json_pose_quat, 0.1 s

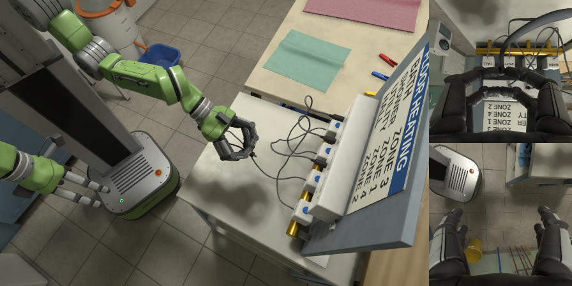R 420 -9 207, 6 17 -98, 90 41 13, 126, tips 18 -74 147, 18 74 147, -18 74 147, -18 -74 147. L 627 378 191, 77 27 -58, -33 94 0, 8, tips 19 13 132, 18 -11 131, -18 -6 129, -18 6 129. Camera 806 189 748, -41 22 -89, 63 77 -10
{"right": {"position": [0.420, -0.009, 0.207], "rotation": [0.020, -0.535, -0.840, -0.088], "gripper": 0.126, "thumb": [0.018, -0.074, 0.147], "index": [0.018, 0.074, 0.147], "middle": [-0.018, 0.074, 0.147], "ring": [-0.018, -0.074, 0.147]}, "left": {"position": [0.627, 0.378, 0.191], "rotation": [0.453, -0.148, 0.876, 0.075], "gripper": 0.008, "thumb": [0.019, 0.013, 0.132], "index": [0.018, -0.011, 0.131], "middle": [-0.018, -0.006, 0.129], "ring": [-0.018, 0.006, 0.129]}}

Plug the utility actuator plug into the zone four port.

{"left": {"position": [0.661, 0.377, 0.226], "rotation": [0.452, -0.153, 0.876, 0.077], "gripper": 0.000, "thumb": [0.019, -0.001, 0.122], "index": [0.018, 0.009, 0.118], "middle": [-0.018, 0.009, 0.119], "ring": [-0.018, -0.009, 0.119]}}
